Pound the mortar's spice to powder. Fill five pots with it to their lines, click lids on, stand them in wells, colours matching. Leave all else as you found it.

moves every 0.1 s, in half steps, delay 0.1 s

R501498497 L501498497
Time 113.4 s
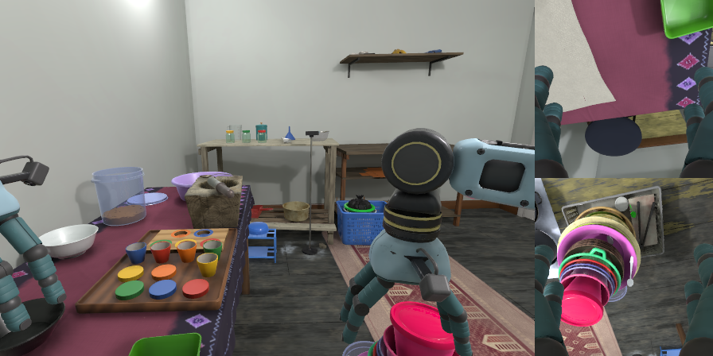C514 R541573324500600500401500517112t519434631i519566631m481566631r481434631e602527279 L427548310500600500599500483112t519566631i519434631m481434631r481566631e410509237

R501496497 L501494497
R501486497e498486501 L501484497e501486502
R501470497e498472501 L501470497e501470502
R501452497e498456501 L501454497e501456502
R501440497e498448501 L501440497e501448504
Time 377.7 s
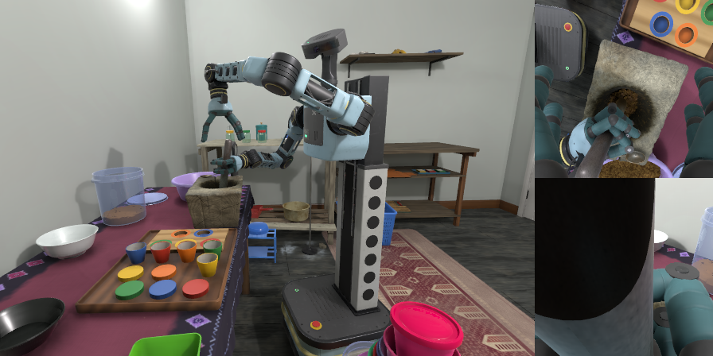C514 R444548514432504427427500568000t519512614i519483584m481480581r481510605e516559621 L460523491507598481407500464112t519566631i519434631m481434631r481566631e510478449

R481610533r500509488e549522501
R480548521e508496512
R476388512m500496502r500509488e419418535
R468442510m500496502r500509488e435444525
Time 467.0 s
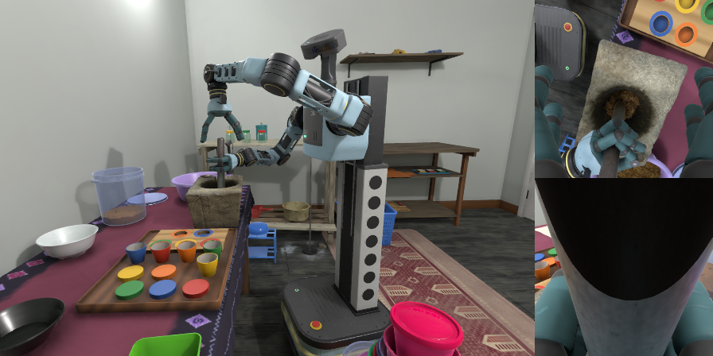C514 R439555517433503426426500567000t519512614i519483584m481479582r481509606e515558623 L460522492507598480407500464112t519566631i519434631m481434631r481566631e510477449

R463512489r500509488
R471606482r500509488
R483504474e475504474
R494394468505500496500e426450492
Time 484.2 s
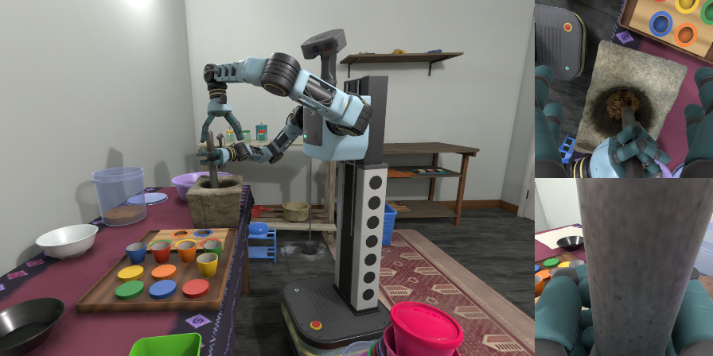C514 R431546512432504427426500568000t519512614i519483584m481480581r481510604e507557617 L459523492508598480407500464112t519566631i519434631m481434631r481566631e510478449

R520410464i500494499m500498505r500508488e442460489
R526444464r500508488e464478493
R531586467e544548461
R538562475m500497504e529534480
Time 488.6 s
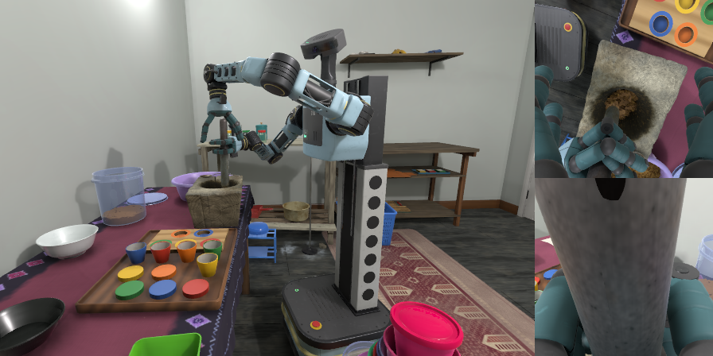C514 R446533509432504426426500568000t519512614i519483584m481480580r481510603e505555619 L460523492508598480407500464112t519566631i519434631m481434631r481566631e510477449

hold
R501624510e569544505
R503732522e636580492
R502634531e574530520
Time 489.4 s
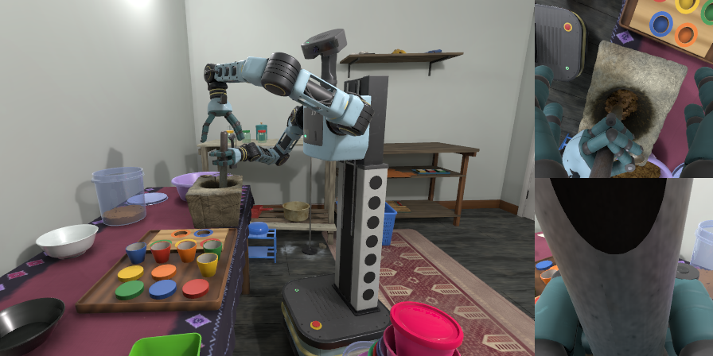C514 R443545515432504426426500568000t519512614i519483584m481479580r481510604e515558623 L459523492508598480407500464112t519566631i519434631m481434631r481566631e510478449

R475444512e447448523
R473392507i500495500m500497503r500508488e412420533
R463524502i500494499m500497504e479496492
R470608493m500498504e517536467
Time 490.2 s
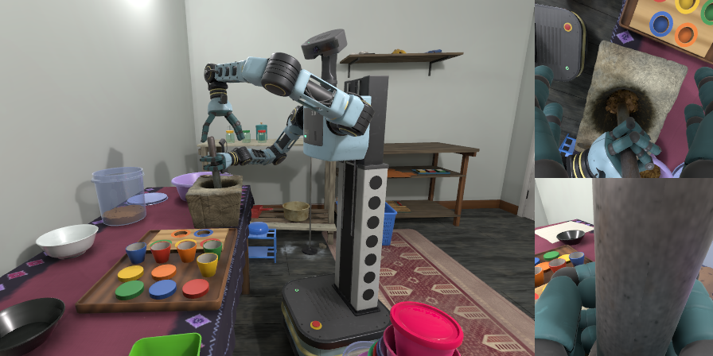C514 R432544514432503427427500568000t519512614i519483584m481479581r481510604e506555620 L459523492508598480407500464112t519566631i519434631m481434631r481566631e510477449

R500516460e485514467
R515398462e436458489
R519484460m500499507r500508488e483502478
R528598464e543550457
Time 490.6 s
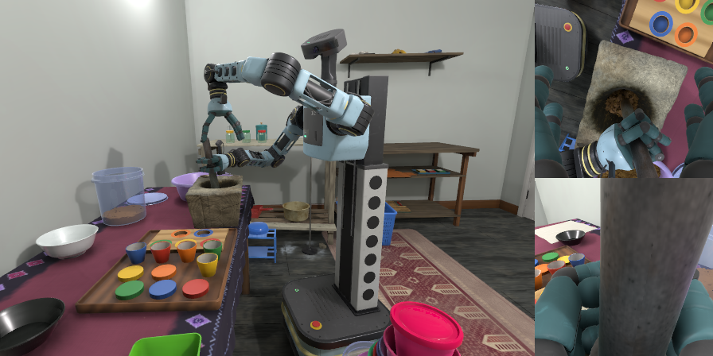C514 R432545508432504426426500568000t519512614i519483584m481480581r481510604e504557614 L459523492508598480407500464112t519566631i519434631m481434631r481566631e510477449

R533514473i500494500e503514484
R543398482i500494499m500499506r500508488e452462509
R542488488e506500504
R548600493r500508488e568544491
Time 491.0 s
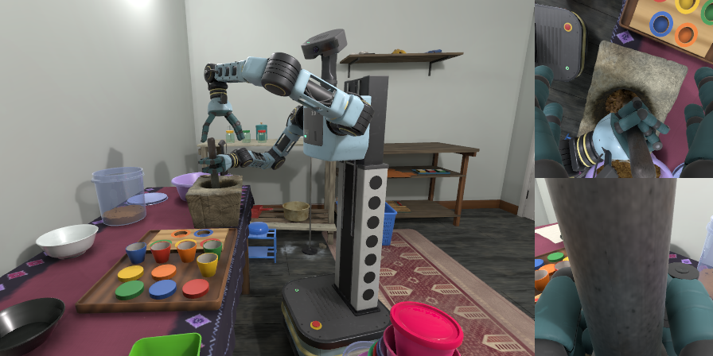C514 R436545503432504427426500568000t519512614i519483584m481480580r481510603e506559612 L459523492508598480407500464112t519566631i519434631m481434631r481566631e510477449

R544512507i500495501e519506515
R543394518m500498505e458452539
R533488525i500496501e511488534
R534598529e571524519
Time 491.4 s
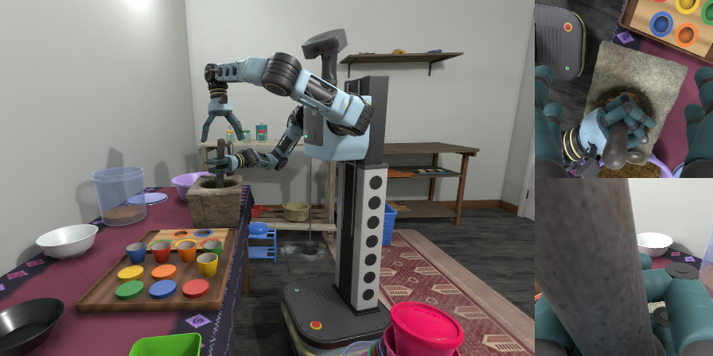C514 R442545505432504427427500568000t519512614i519483584m481480580r481511603e509560614 L460523492508598481407500464112t519566631i519434631m481434631r481566631e510478449

R522512535m500497504e517486541
R515392539e449432556
R501478542e493468544
R498606539e563520513
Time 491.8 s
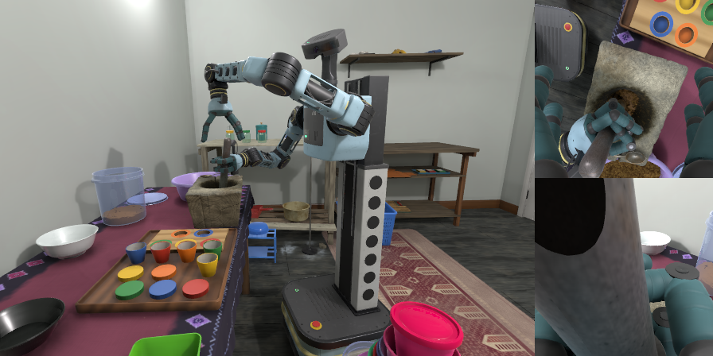C514 R445545510432504426426500568000t519512614i519483584m481480580r481510603e512558621 L460523492507598481407500464112t519566631i519434631m481434631r481566631e510478449

R490540533m500497503e517490526
R485386526e426416545
R473444526m500497503r500508488e445442537
R469594521r500508488e529524486
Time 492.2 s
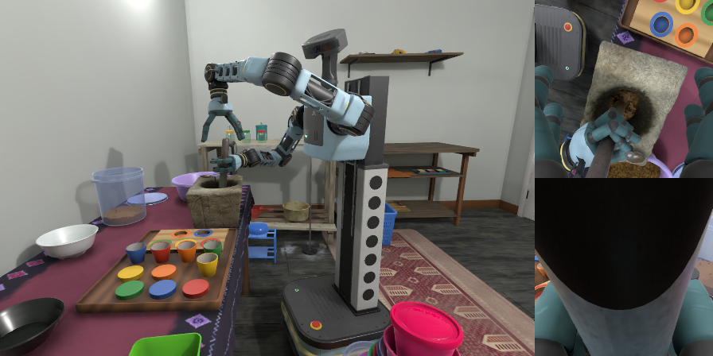C514 R442546515432503426426500568000t519512614i519483584m481480580r481510604e512554625 L460523491507598481407500464112t519566631i519434631m481434631r481566631e510478449

R472590511r500508488e526528483
R475426500e442454508
R477380493i500494499e418436514
R473488488e472496486
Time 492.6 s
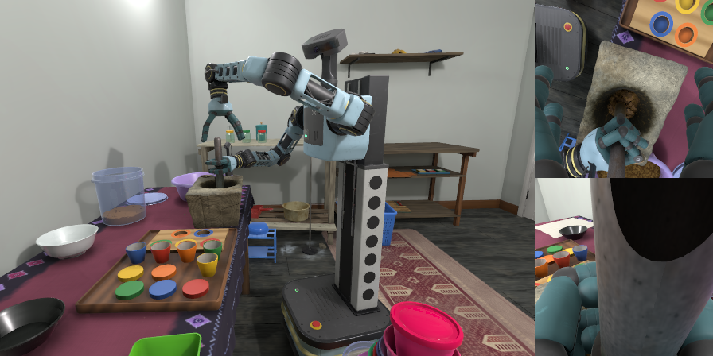C514 R437549516432504426426501568000t519512614i519483584m481479581r481510604e510554623 L460523492507598480407500464112t519566631i519434631m481434631r481566631e510478449

R479646486i500494500e546564447
R485590480i500495501m500498505e517542461
R491404471i500496501e429454495
R497400465i500494499e424452499
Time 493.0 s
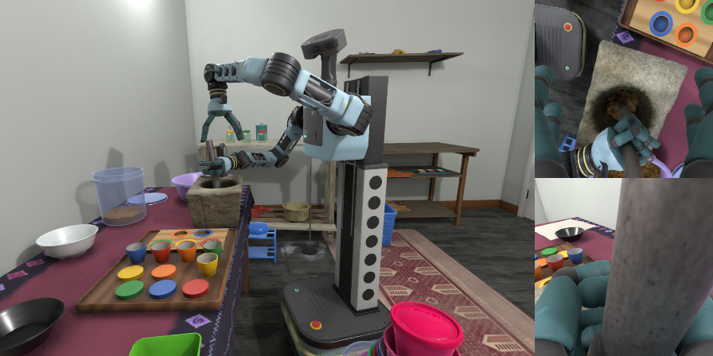C514 R433557514433505426426501567000t519512614i519483584m481479581r481510604e510559618 L460522492507598480407500464112t519566631i519434631m481434631r481566631e510478449

R495552459m500499506e504528455
R511590461e523542455
R522436464e458480482
R531412467m500499506e453470498
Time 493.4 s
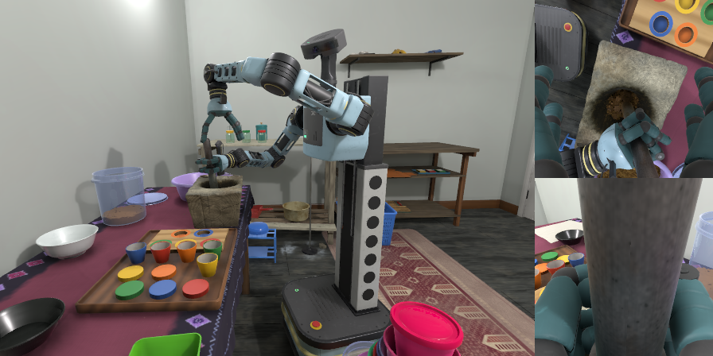C514 R432556508432505426426500568000t519512614i519483584m481480580r481510603e508560613 L460522492507598480407500464112t519566631i519434631m481434631r481566631e510477449

R531554467r500508488e534536468
R541590476m500498505e550544478
R545434490i500495501e477480505
R542322499i500494499m500498504e418428526
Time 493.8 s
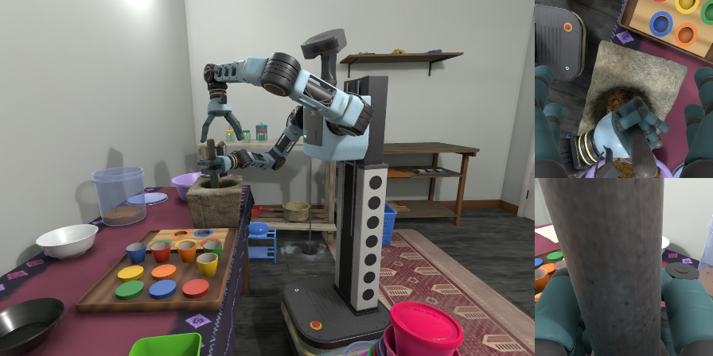C514 R436556503432506427426500568000t519512614i519483584m481480580r481511603e510563610 L460522492507598480407500464112t519566631i519434631m481434631r481566631e510478449

R530332501e421432521
Ri500494500m500497504e454458513
Ri500495501
R506482500i500496501m500497503
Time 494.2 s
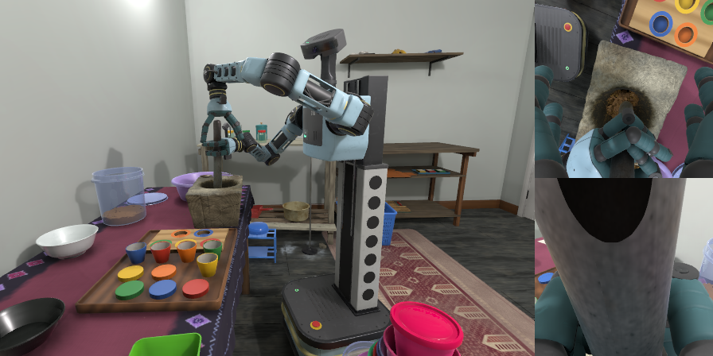C514 R440534503432504427426500568000t519512614i519483584m481480580r481510603e501555612 L460523492508598480407500464112t519566631i519434631m481434631r481566631e510478449

hold
Rm500496503
R504494499505500496500
R509570501e532524502
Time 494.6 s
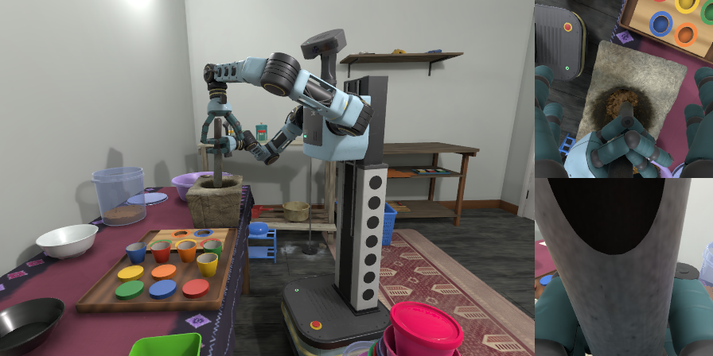C514 R440533503432504426426500568000t519512614i519483584m481480580r481510603e501555613 L459523492508598480407500464112t519566631i519434631m481434631r481566631e510477449

R516702503503500497500e615582486
R529682512e611570500
R533488523e506486532
R535410531e462448552
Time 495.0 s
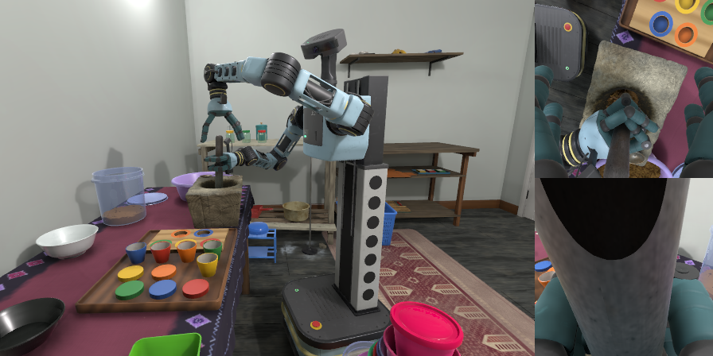C514 R442555504433504426426501568000t519512614i519483584m481480580r481510603e515564613 L460523492508598481407500464112t519566631i519434631m481434631r481566631e510477449

R526528534e529496533
R522608535507500496500e567518525
R506474538e485462545
R498396539e440426555
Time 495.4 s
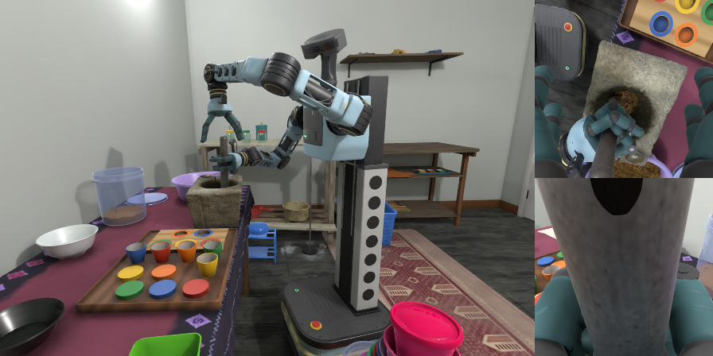C514 R446555510433504426426500567000t519512614i519483584m481479581r481510603e518562618 L460523492507598481407500464112t519566631i519434631m481434631r481566631e510477449

R483512537m500497504e501480529
R485612532e552522504
R480516523m500498505e492480520
R478378516e412412539
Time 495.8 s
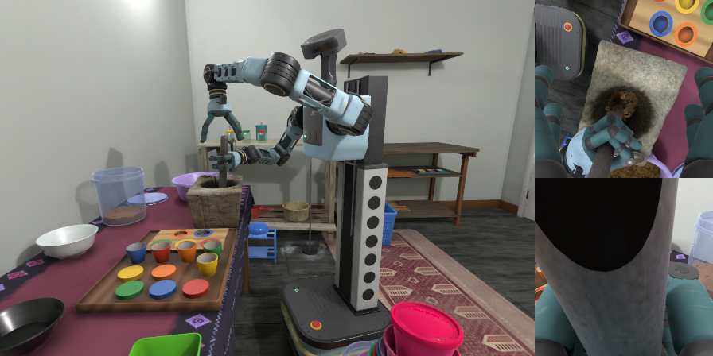C514 R443555515432504426426500568000t519512614i519483584m481479581r481510604e518560622 L460523492507598480407500464112t519566631i519434631m481434631r481566631e510477449

R463462510m500499506r500508488e451462516
R464604505i500495501m500499506e522532472
R473566494r500508488e500516481
R479398486e427446502
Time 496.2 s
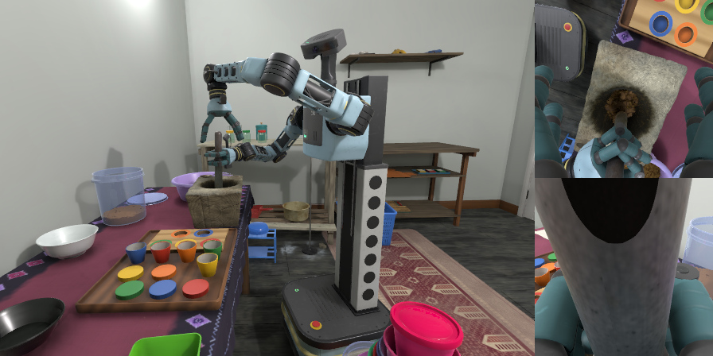C514 R436555517432504426426501568000t519512614i519483584m481479581r481510604e515559621 L459523492508598480407500464112t519566631i519434631m481434631r481566631e510477449

R481392481i500494499m500499507
R484518478m500500507
R488660476
R495554470i500495501
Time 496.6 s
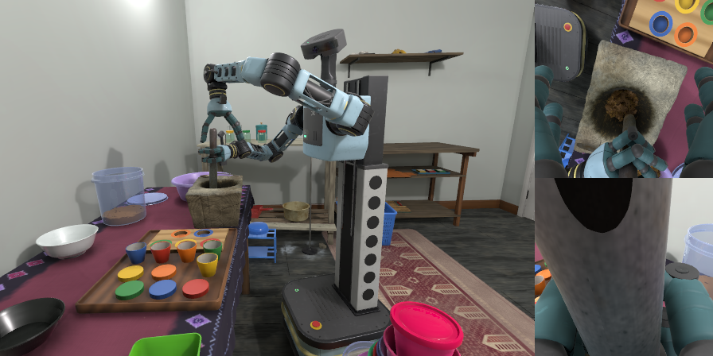C514 R432549514432505427427500568000t519512614i519483584m481480581r481510603e510559618 L459523492508598480407500464112t519566631i519434631m481434631r481566631e510478449

R505382465m500499506r500508488e431458489
R512432458i500494499e457484484
R516580457m500498505r500508488e534548449
R526560464e521534468
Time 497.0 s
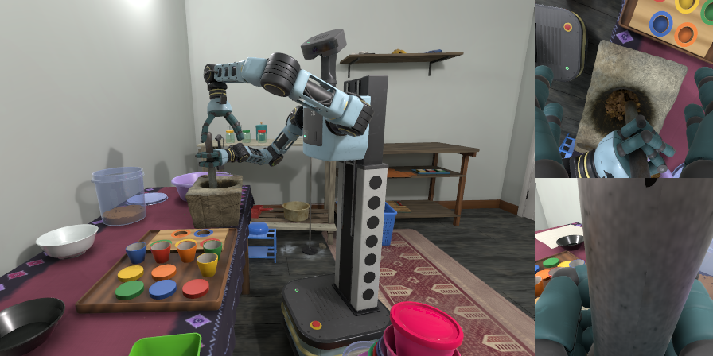C514 R431547508432504426426500568000t519512614i519483584m481480581r481511603e507560613 L459523492508598480407500464112t519566631i519434631m481434631r481566631e510478449

R538404473i500495501m500498504e455468496
R540444481i500494499m500498505e480486504
R543586482e562542478
R546560494i500494500e544528499
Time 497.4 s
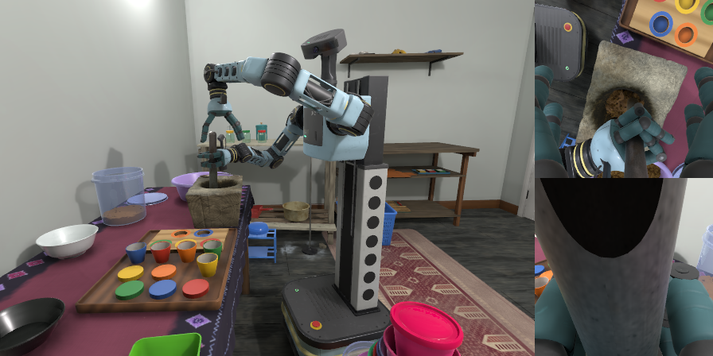C514 R436547503432505427427500568000t519512614i519483584m481480580r481511603e509562610 L459523492508598480407500464112t519566631i519434631m481434631r481566631e510478449

R548400506i500495501m500497504e464466524
R543442518i500494499e488478535
R540586521e571528513
R533560529i500495501m500497503e548508531
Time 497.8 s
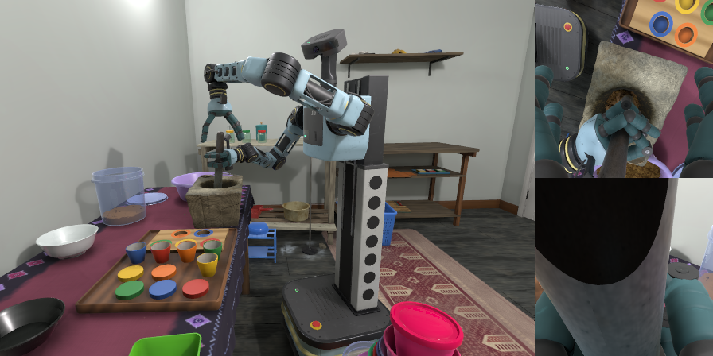C514 R442547504432505427427500568000t519512614i519483584m481480580r481511603e513564613 L459523492508598481407500464112t519566631i519434631m481434631r481566631e510478449

R526402536i500496501e459444549
R513438540e475456554
R508586539m500496503e559514519
R501576535m500496502e540504527
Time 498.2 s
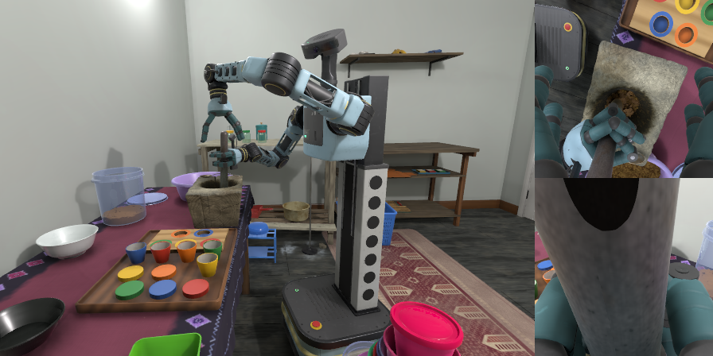C514 R445547510432505427427500568000t519512614i519483584m481480580r481511603e516561618 L459523492508598481407500464112t519566631i519434631m481434631r481566631e510478449

R491410532e444432547
R479424534m500496502r500508488e440434549
R470572531e522506503
R473596521e525516498
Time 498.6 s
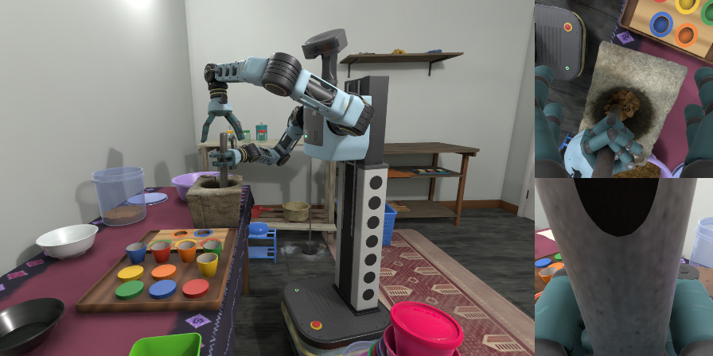C514 R442546515432504426426500568000t519512614i519483584m481479580r481510604e515558623 L459523492508598481407500464112t519566631i519434631m481434631r481566631e510478449

R475444506m500497503e445452518
R473390500i500494500m500497504e410424527
R463524495i500494499m500498505e477498486
R471606488m500499506e516536463
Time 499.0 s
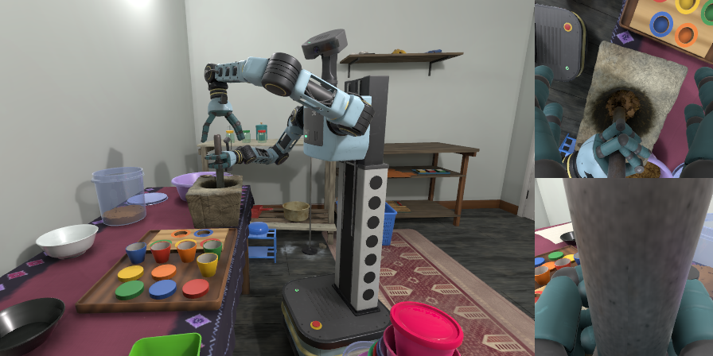C514 R437545516432504427427501568000t519512614i519483584m481479580r481509604e510555623 L459523492508598480407500464112t519566631i519434631m481434631r481566631e510478449

R480494477i500494500e463486484
R491374471i500494499m500500507e414436500
R492442469e451478486
R495596470e528550451
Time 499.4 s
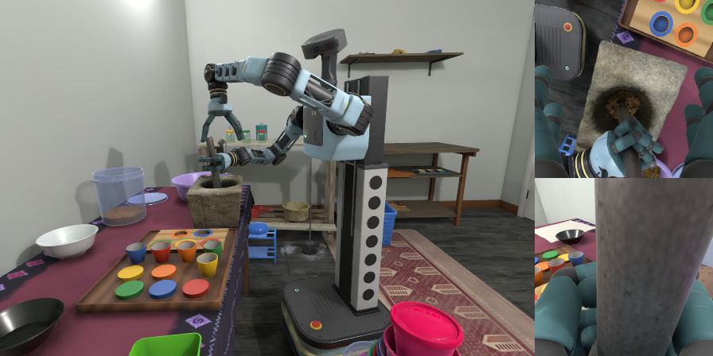C514 R432544513432504427427500568000t519512614i519483584m481480581r481510604e505554619 L459523492508598480407500464112t519566631i519434631m481434631r481566631e510477449

R500626468m500500507r500508488e544564448
R509454468i500494500e465486482
R518324471i500494499m500499506e404422508
R519320481r500508488e410420514
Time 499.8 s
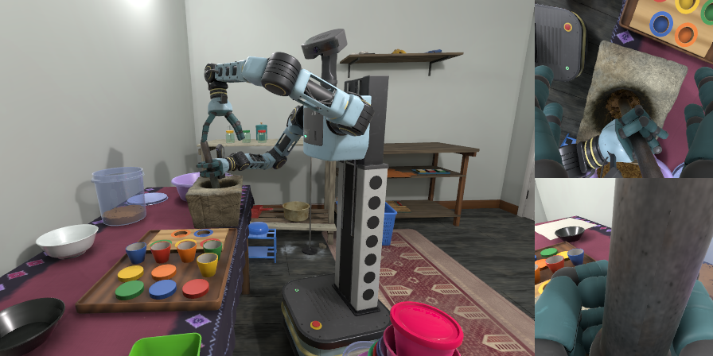C514 R431551508432505427427500568000t519512614i519483584m481480580r481511603e505557614 L460523492507598480407500464112t519566631i519434631m481434631r481566631e510478449

R520396491m500498505e445444511
R516458497i500494500e477474505
Ri500495501m500497504e486486502
Ri500496501m500497503e490490503
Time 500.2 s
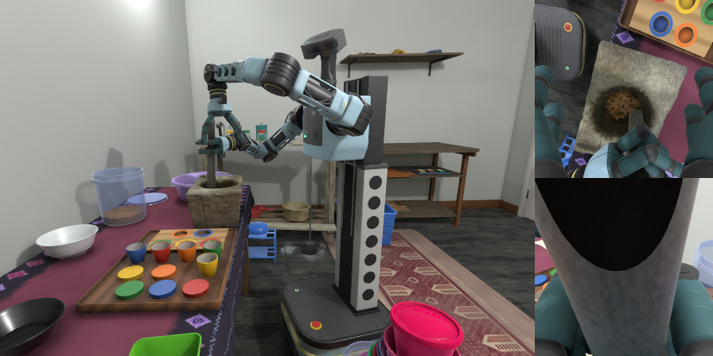C514 R434533506432504427427500568000t519512614i519483584m481480580r481511603e499552615 L460522492507598480407500464112t519566631i519434631m481434631r481566631e510477449

Rm500496503e490490503
Rm500496502e490490503
Re490488503
R506508498m500496502e497496503
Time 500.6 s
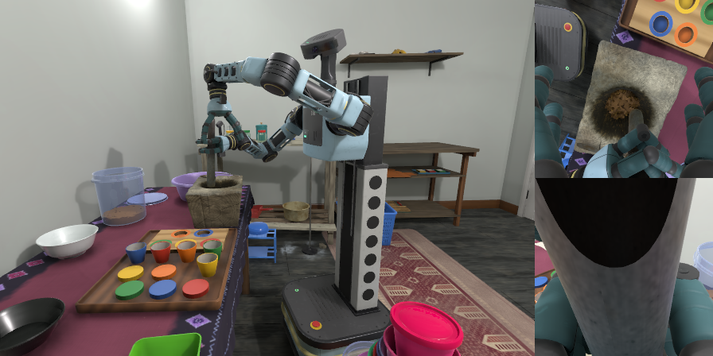C514 R433533506432504426426500568000t519512614i519483584m481480580r481511603e499552615 L459523492508598480407500464112t519566631i519434631m481434631r481566631e510477449

R507620489e549554482
R512728479e608606451
R527620479m500495501e558560473
R544430486e468474506
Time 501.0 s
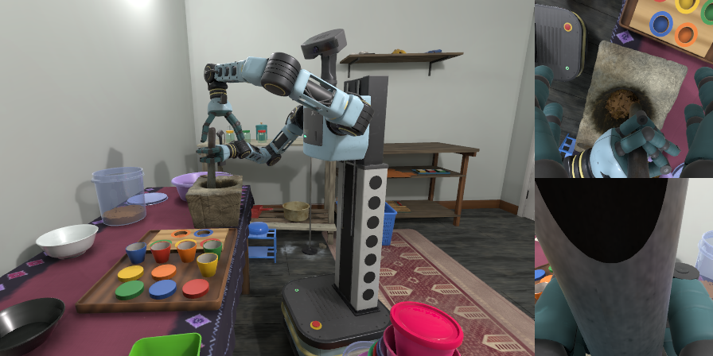C514 R433553504432504426426500568000t519512614i519483584m481480580r481510603e510563610 L460523492507598480407500464112t519566631i519434631m481434631r481566631e510478449

R548450493i500494499e485482518
R549590497e565538492
R545562509i500494500m500496502e544522513
R542402518i500495501e463456535
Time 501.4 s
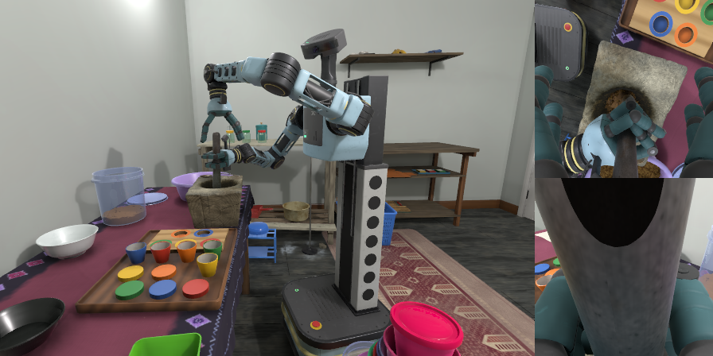C514 R440555503432504427427500568000t519512614i519483584m481479580r481510603e514565611 L460523492508598480407500464112t519566631i519434631m481434631r481566631e510478449

R532442528i500494500m500497503e485468545
R531584530i500495501e567520520
R522558537i500496501m500497504e541502537
R513404540e453434555
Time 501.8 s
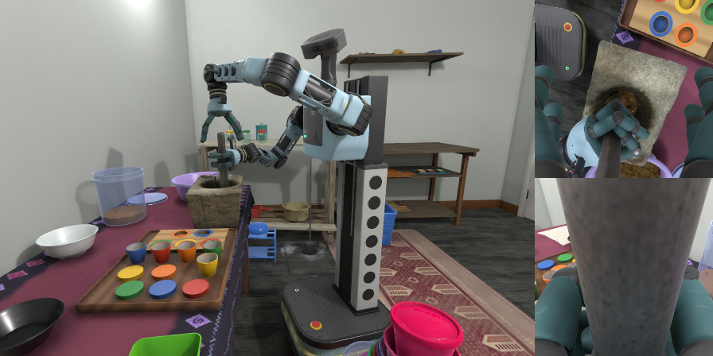C514 R445555508432504427426500568000t519512614i519483584m481479580r481510603e518564616 L460523492508598481407500464112t519566631i519434631m481434631r481566631e510478449

R499438542e467446553
R491586538m500498504e550512513
R489584531e539510517
R483420524m500498505e445436537
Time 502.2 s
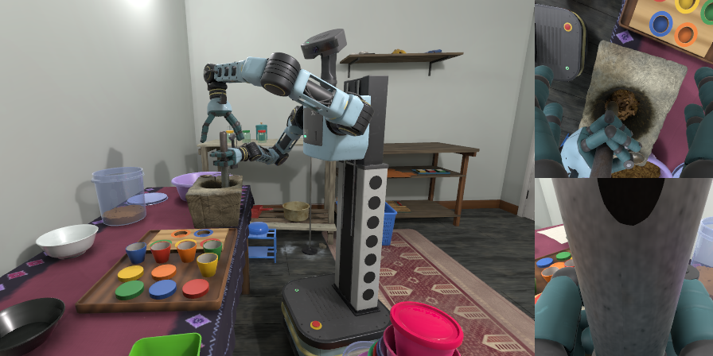C514 R444554514432504426426500568000t519512614i519483584m481479581r481510604e519561620 L459523492508598480407500464112t519566631i519434631m481434631r481566631e510478449

R475400521m500498505r500508488e422422544
R464544518m500498505e496498501
R470608510i500495500r500508488e525530481
R473484496i500495501e461474502
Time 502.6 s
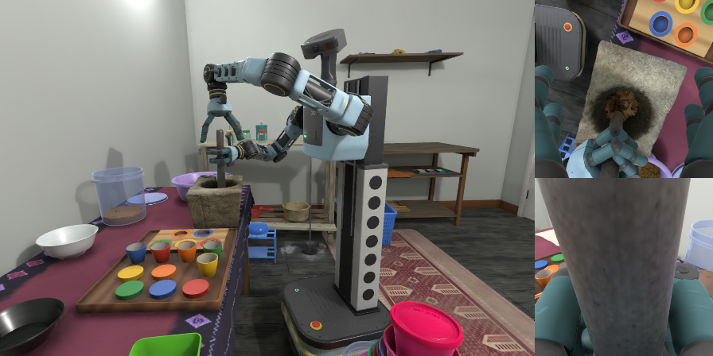C514 R438551517432504426426500568000t519512614i519483584m481479581r481510604e516559622 L459523492508598480407500464112t519566631i519434631m481434631r481566631e510478449

R477384488i500494500e414432513
R469490481i500494499e469498481
R476604476m500499506e521550449
R488514468e478508471
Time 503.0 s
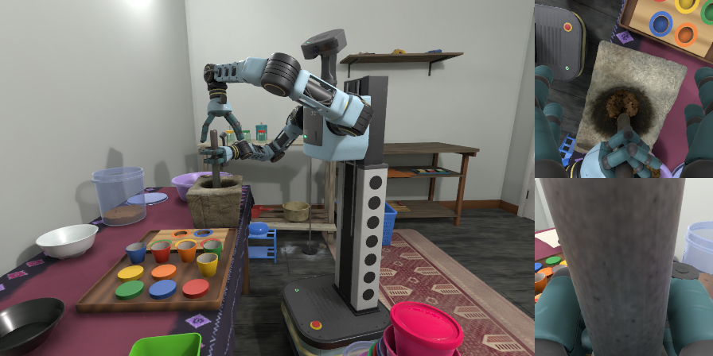C514 R433548515432505426426500568000t519512614i519483584m481479581r481510604e510558619 L459523492508598480407500464112t519566631i519434631m481434631r481566631e510478449

R500396462e426450492
R502486460e471498474
R510598459e530548448
R519514462r500508488e493512473
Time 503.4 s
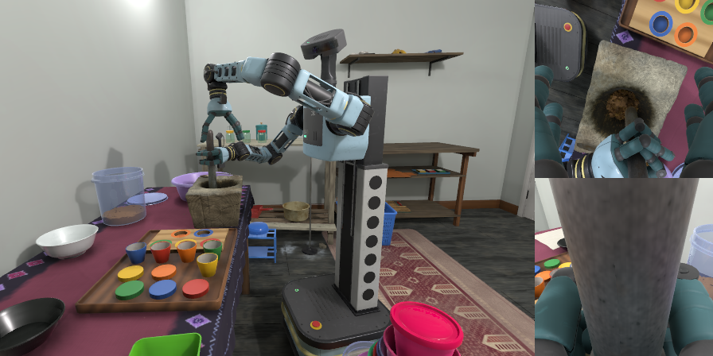C514 R431548509432504427426500568000t519512614i519483584m481480580r481510603e508560614 L460523492507598480407500464112t519566631i519434631m481434631r481566631e510478449

R532398469e444460497
R535484472m500498505r500508488e495502491
R543598478e557548475
R543512490i500495500e515512501
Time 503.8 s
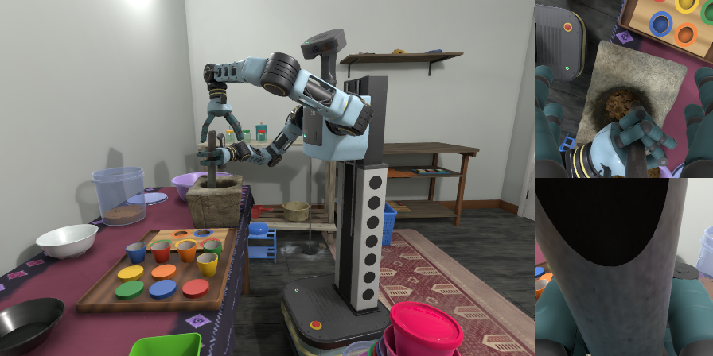C514 R435549504432505427427500568000t519512614i519483584m481480580r481511603e509562611 L459523492508598480407500464112t519566631i519434631m481434631r481566631e510478449

R549394501m500497504e457458524
R543488509i500494499e512496524
R545600515i500494500e572534508
R535512524503500497500i500495501m500497503e521496531
